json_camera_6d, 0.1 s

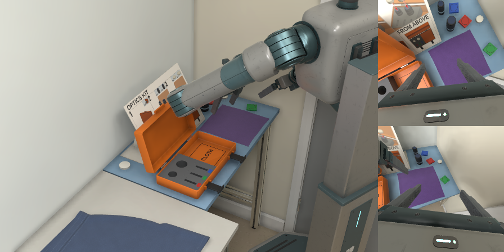R 374 -158 2201, -38 27 89, 83 -32 45, 128. L 150 -88 2189, -24 61 75, 75 -38 55, 104. Base. Camera 1337, 0 -82 -58
{"right": {"position": [0.374, -0.158, 2.201], "rotation": [-0.405, -0.909, 0.100, 0.832, -0.320, 0.453], "gripper": 0.128}, "left": {"position": [0.150, -0.088, 2.189], "rotation": [-0.623, -0.692, 0.366, 0.746, -0.382, 0.546], "gripper": 0.104}, "base": [0.000, 0.000, 0.000]}

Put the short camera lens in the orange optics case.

{"right": {"position": [0.396, -0.128, 2.212], "rotation": [-0.474, -0.839, 0.268, 0.831, -0.327, 0.450], "gripper": 0.128}, "left": {"position": [0.158, -0.133, 2.253], "rotation": [-0.706, -0.670, 0.229, 0.632, -0.451, 0.630], "gripper": 0.094}, "base": [0.000, 0.000, 0.000]}
